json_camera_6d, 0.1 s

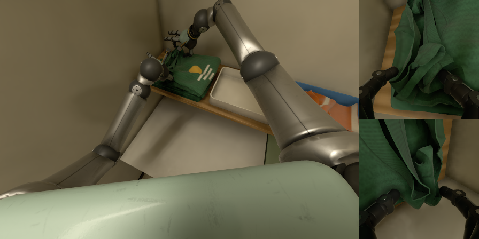R 4 -403 726, -39 1 92, -74 -59 -31, 57, tips 0 -37 144, 23 99 132, 0 37 146, -23 101 130. L -84 -249 641, 5 -35 93, 81 56 17, 57, tips 0 37 144, 23 -101 131, 0 -38 146, -23 -101 130. Base. Head -6 59. Camera 1653, 0 -51 -86
{"right": {"position": [0.004, -0.403, 0.726], "rotation": [-0.544, 0.806, -0.235, -0.743, -0.593, -0.310], "gripper": 0.057, "thumb": [0.000, -0.037, 0.144], "index": [0.023, 0.099, 0.132], "middle": [0.000, 0.037, 0.146], "ring": [-0.023, 0.101, 0.130]}, "left": {"position": [-0.084, -0.249, 0.641], "rotation": [0.580, -0.752, -0.312, 0.813, 0.557, 0.169], "gripper": 0.057, "thumb": [0.000, 0.037, 0.144], "index": [0.023, -0.101, 0.131], "middle": [0.000, -0.038, 0.146], "ring": [-0.023, -0.101, 0.130]}, "base": [0.000, 0.000, 0.000], "head": [-0.110, 1.026]}

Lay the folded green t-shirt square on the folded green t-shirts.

{"right": {"position": [0.002, -0.404, 0.725], "rotation": [-0.544, 0.805, -0.235, -0.743, -0.593, -0.310], "gripper": 0.059, "thumb": [0.000, -0.039, 0.144], "index": [0.023, 0.103, 0.129], "middle": [0.000, 0.037, 0.146], "ring": [-0.023, 0.102, 0.129]}, "left": {"position": [-0.087, -0.250, 0.640], "rotation": [0.582, -0.751, -0.312, 0.812, 0.559, 0.169], "gripper": 0.068, "thumb": [0.000, 0.049, 0.144], "index": [0.023, -0.103, 0.129], "middle": [0.000, -0.037, 0.146], "ring": [-0.023, -0.102, 0.129]}, "base": [0.000, 0.000, 0.000], "head": [-0.110, 1.026]}
